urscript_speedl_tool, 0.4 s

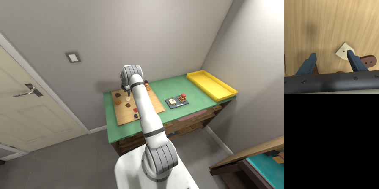R -164 714 736, 0 100 0, 58 0 -81, 73. Base. Head -25 45. Camera 1578, 0 71 71, 100 0 0

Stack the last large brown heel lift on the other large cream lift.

speedl(in_tool([-0.141, -0.148, 0.013, 0.01, 0.00, -0.09]), a=5)
rq_move(86)
set_base([0.000, 0.000, 0.000])
set_head([0.00, 0.00])
